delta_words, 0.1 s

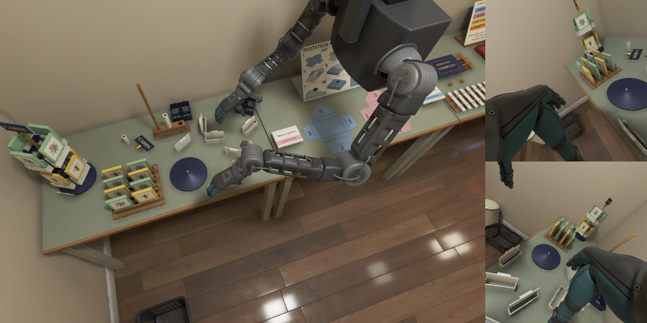R -65 1053 784, 0 100 0, -95 0 -32, 96, tips 15 -12 123, 21 106 124, 4 106 125, -13 107 122. L -84 1032 441, 0 100 0, 95 0 32, 96, tips 15 12 123, 21 -106 124, 4 -106 125, -13 -107 122. Base. Camera 1311, -1 88 47, 100 1 0

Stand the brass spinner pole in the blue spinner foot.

R right 0 L right 0 B551500499
